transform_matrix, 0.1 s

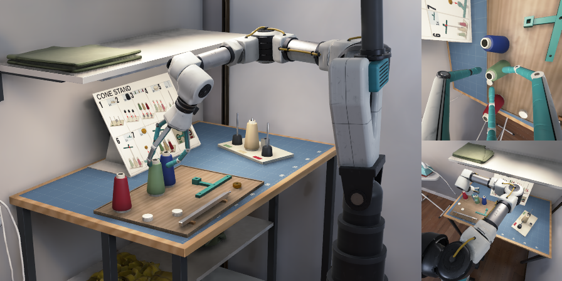R 628 -29 120, 49 -7 -87, -70 56 -44, 57, tips 0 -34 200, 31 18 199, -30 18 199. Camera -315 1637 772, 40 -87 -30, -91 -42 0
matrix: -0.517 -0.700 0.493 0.628 -0.826 0.558 -0.073 -0.029 -0.224 -0.445 -0.867 0.120; gripper: 0.057; thumb: 0.000 -0.034 0.200; index: 0.031 0.018 0.199; middle: -0.030 0.018 0.199

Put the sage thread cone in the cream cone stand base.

matrix: -0.516 -0.699 0.495 0.636 -0.826 0.558 -0.072 -0.030 -0.226 -0.446 -0.866 0.093; gripper: 0.049; thumb: 0.000 -0.029 0.200; index: 0.028 0.016 0.199; middle: -0.027 0.016 0.199
